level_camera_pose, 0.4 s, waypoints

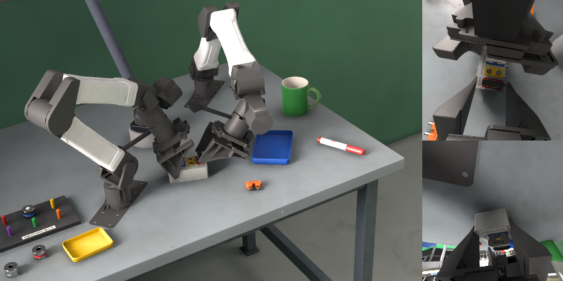R -169 993 1527, 46 88 6, -14 0 99, 60. L -96 963 1545, -56 81 -15, -14 9 99, 60. Camera 1018, -4 51 86, 100 7 0
R458748632546588506486500599060 L476741636444581485486509599060

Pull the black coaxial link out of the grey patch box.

R458748632546588506486500599050 L476742636
